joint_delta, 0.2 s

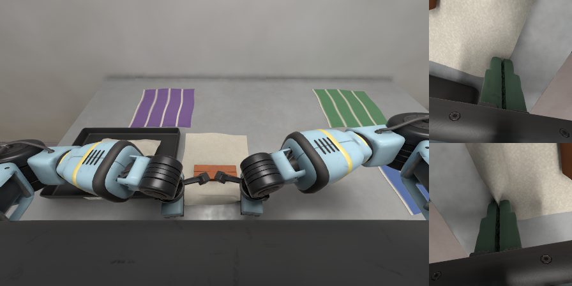R joints 102 31 -103 132 68 -83 20, 302 -96 814, -1 0 -100, 100 -10 -1, 2. L joints 90 34 -92 134 63 -93 16, 300 108 814, 1 1 -100, -99 -10 -1, 1. Torso joints 415. Base. Head 0 55. Camera 181 0 1311, 57 0 -82, 0 -100 0

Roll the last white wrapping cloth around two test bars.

R505501505501507497499498 L505499505499509496499499 B500500500 E500500
